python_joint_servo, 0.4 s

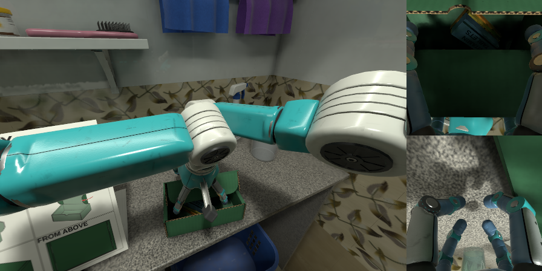R joints 52 2 -37 41 42 -69 -76, 550 -43 49, 11 23 -97, -33 93 18, 35, tips 0 -24 123, 25 0 123, 0 24 123, -24 0 124. L joints 52 0 -69 76 23 -87 37, 440 -58 104, 44 1 -90, -66 69 -31, 126, tips 0 78 120, 82 0 117, 0 -63 123, -63 0 124. Torso joints 643. Base. Head -12 30. Camera 164 -19 402, 85 -18 -50, -21 -98 0
right.servo_j([0.907, 0.038, -0.638, 0.712, 0.730, -1.208, -1.335])
right.gripper.move(0.035)
right.move_thumb(0.000, -0.024, 0.123)
right.move_index(0.025, 0.000, 0.123)
right.move_middle(0.000, 0.024, 0.123)
right.move_ring(-0.024, 0.000, 0.124)
left.servo_j([0.912, 0.003, -1.200, 1.333, 0.393, -1.515, 0.643])
left.gripper.move(0.126)
left.move_thumb(0.000, 0.078, 0.120)
left.move_index(0.082, 0.000, 0.117)
left.move_middle(0.000, -0.063, 0.123)
left.move_ring(-0.063, 0.000, 0.124)
torso.move(0.643)
base.move(0.000, 0.000, 0.000)
head.move(-0.209, 0.523)

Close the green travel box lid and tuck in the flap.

right.servo_j([0.898, 0.040, -0.641, 0.725, 0.725, -1.208, -1.328])
right.gripper.move(0.034)
right.move_thumb(0.000, -0.024, 0.122)
right.move_index(0.028, 0.000, 0.124)
right.move_middle(0.000, 0.025, 0.123)
right.move_ring(-0.023, 0.000, 0.124)
left.servo_j([0.906, 0.014, -1.204, 1.400, 0.444, -1.568, 0.669])
left.gripper.move(0.119)
left.move_thumb(0.000, 0.070, 0.124)
left.move_index(0.081, 0.000, 0.118)
torso.move(0.642)
